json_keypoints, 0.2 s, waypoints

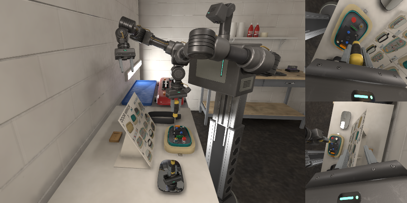R 552 -229 438, 13 51 -85, 97 -26 0, 46. L 356 -33 226, 1 0 -100, 97 -22 1, 29. Base. Camera 987 677 625, -52 -78 -35, -83 55 0
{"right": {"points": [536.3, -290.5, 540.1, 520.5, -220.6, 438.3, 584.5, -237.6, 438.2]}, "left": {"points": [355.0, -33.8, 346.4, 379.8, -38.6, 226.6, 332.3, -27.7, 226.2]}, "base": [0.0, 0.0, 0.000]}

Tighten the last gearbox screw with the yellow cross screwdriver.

{"right": {"points": [536.2, -290.8, 540.6, 520.6, -220.8, 438.8, 584.6, -238.1, 438.7]}, "left": {"points": [355.0, -33.4, 338.4, 365.7, -30.8, 218.5, 346.3, -35.6, 218.3]}, "base": [0.2, 0.0, 0.000]}
